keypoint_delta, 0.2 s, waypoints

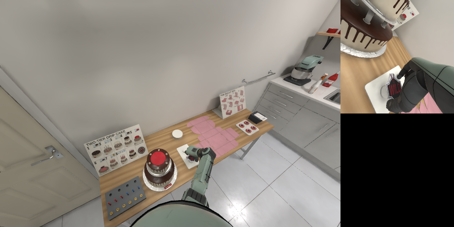R 179 961 520, 13 98 16, -75 -1 66, 47, tips 19 10 149, 19 99 150, 8 53 83, -13 49 74. Base. Head 13 42. Camera 1816, 0 67 74, 100 0 0

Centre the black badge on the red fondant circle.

R463436495488500498523501491t501505500i500495500m500500500r500501499 B500500500 E500500
